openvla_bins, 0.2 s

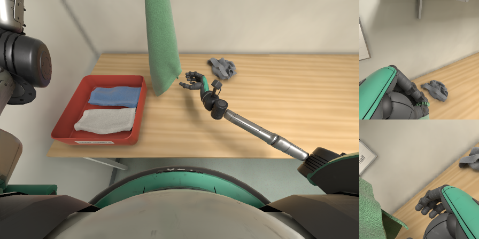R 27 -189 564, -88 -32 36, 46 -77 44, 50, tips 15 14 124, 21 79 125, 4 79 126, -13 80 122, -28 82 110. L -62 -397 259, 63 51 59, -25 85 -47, 0, tips 15 -36 126, 21 -50 125, 4 -50 127, -12 -47 122, -28 -49 109. Base. Head 0 57. Camera 1354, 0 -49 -87

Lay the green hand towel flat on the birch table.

117 126 127 127 129 131 132 128 128 128 128 128 128 128 128 128 128 128 128 128 128 128 128 128 128 128 128 128 0 128 128 128 128 128 128 128 128 128 128 128 128 128 128 128 128 128 128 128 128
